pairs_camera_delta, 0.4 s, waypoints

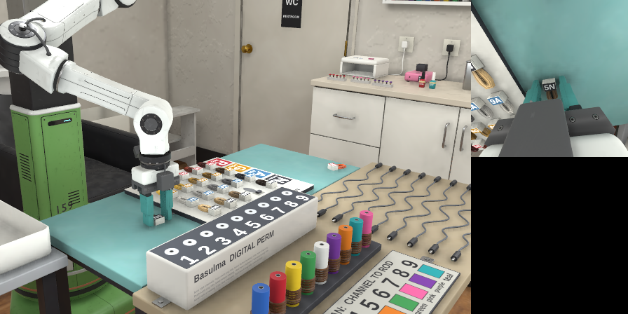R -176 134 1115, -1 95 31, -72 21 -66, 39. Base. Camera 494, 2 -95 -31

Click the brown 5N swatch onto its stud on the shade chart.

position x=+0 y=+0 z=+0 rotation rx=-0.1 ry=+0.3 rz=+0.1 grip=-39 | base forward=+0 left=+0 turn_left=+0.0
